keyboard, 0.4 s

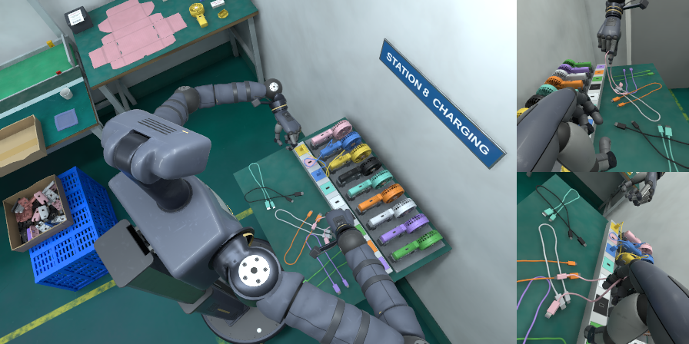R 110 1081 325, 12 99 3, -28 0 96, 38, tips 15 11 124, 14 86 125, 6 43 74, -10 40 66, -21 39 60. L -49 1069 639, -21 84 -50, -73 21 65, 10, tips 17 -30 106, 17 -65 108, 6 -44 74, -10 -40 66, -22 -39 60. Base. Camera 1224, -12 88 45, 99 14 0

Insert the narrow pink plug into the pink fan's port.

R> d1 r1 s1 x1 index 0 -2 0 middle 1 0 0 L> d1 B 0 0 -12.6
